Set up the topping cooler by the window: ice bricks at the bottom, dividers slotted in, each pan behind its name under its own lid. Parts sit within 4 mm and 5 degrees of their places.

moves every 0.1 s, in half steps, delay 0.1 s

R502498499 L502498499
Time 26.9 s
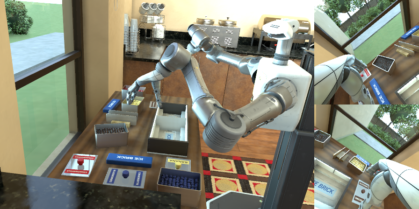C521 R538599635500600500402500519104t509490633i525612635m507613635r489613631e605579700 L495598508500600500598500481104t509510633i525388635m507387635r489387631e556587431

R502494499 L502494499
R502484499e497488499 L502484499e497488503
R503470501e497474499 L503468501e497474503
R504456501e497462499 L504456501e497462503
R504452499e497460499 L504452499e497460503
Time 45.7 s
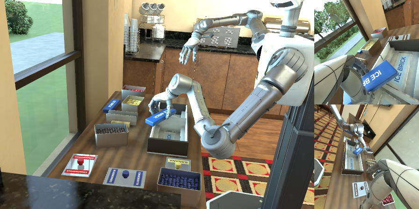C521 R559588674500600500435500424104t509490633i525612635m507613635r489613631e658520705 L516636568503600509577504436056t513485634i525413635m507412635r489411631e565620471

Lt500501500i500505500m500505500r500505500
Lt500501500i500500501m499500500r500505500
Lt501483498i499508499m500504499r500505500
Lt503464492i499516496m500508497
Lt505454485i498524493m500513496r500507499
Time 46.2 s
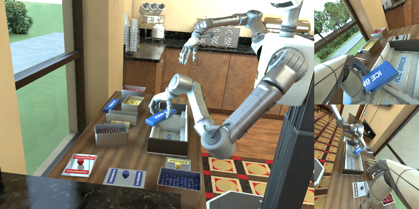C521 R559588674500600500435500424104t509490633i525612635m507613635r489613631e658520705 L516636568503600509577504436051t513485634i525418636m506417635r489418631e566620471

Lt504456486r500508498
Lt505455485i498527493m499515496
Lt504455485
Lt504455485
Lt504455485i498526493m500514497
Lt504455485
L502490499t504454484
L503474501500498500500t504454484
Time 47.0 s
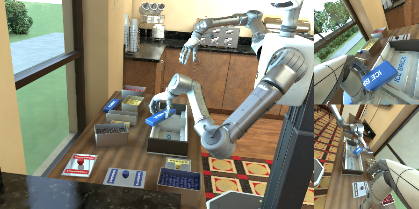C521 R559588674500600500435500424104t509490633i525612635m507613635r489613631e658520705 L516636568503600509577504436048t513483634i525419635m507419635r489419631e565620471

L510466516498490501500t504454484
L522468541496478501500t504455484
L529478562494470502500t504455484
L532490571494466502500t504455484
L535498573494466500500t504455485
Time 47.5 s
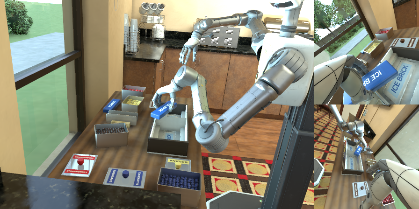C521 R559588674500600500435500424104t509490633i525612635m507613635r489613631e658520705 L519630576501600507585503448047t513482634i525419635m507418635r489419631e562621483

L537498572496466499500t504455485e499502604
L536496570496464499500t504455484e485482594
L534498569494466500500t504455484e474466585
L528502558494472500500t504455484e473462570
L520508540496480501500t504455484e479468545
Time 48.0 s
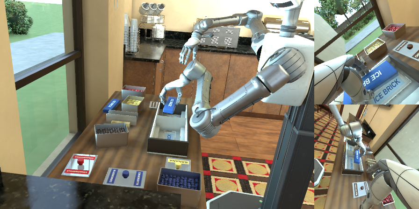C521 R559588674500600500435500424104t509490633i525612635m507613635r489613631e658520705 L529630597500600501598500481047t513482634i525419635m507418635r489419631e560619510

L511506520500490500500t504455484e482476521
L506502506t504455484e485482505
L504498499500500500500t504455484e489488499
L501496497500500500500t504455484e494494502
Lt504455484e496498501
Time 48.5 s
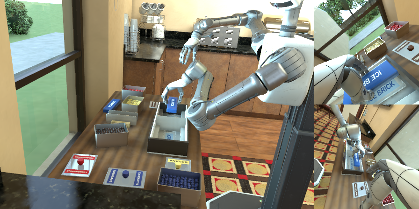C521 R559588673500600500435500424104t509490633i525612635m507613635r489613631e658520705 L531632602500600500599500489047t513482634i525419635m507418635r489419631e556613516

Lt504455484
Lt504455484m499514496
L503504497t504455484e497496497
L503520495t503455484e487488487
L503540495501500502500t503455484m500514496e480482479
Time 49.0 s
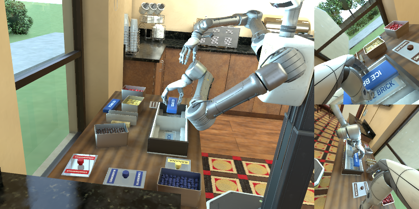C521 R559588674500600500435500424104t509490633i525612635m507613635r489613631e658520705 L531634602500600500599500488047t513482634i525419635m506418635r489419631e555612515

L503558495t503455484e483486480
L501564497t503455484e497500484
L501562497t503455484e509512491
L503550497t503455484
L503534497t503455484
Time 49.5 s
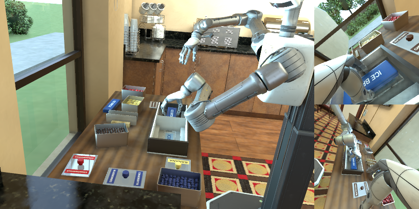C521 R559588674500600500435500424104t509490633i525612635m507613635r489613631e658520705 L531649602499600500599501488047t513482634i525419635m507418635r489419631e553611510

L501522497t503455484
L501516497t503455484
L501508497t503455484
L502502499t503455484
Lt503455485
